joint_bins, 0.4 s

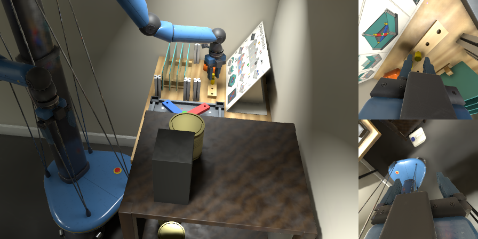R joints 0 -39 142 0 -95 0, 232 -216 190, 14 0 -99, 0 -100 0, 94. L joints 43 25 58 0 -82 -76, 442 553 66, 0 1 -100, -54 -84 0, 31. Torso joints 818. Base. Camera 1025 -688 1043, -39 62 -69, 84 55 2

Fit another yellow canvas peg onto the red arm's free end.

129 127 128 128 129 127 255 128 135 99 128 150 128 85 128 128 128 128
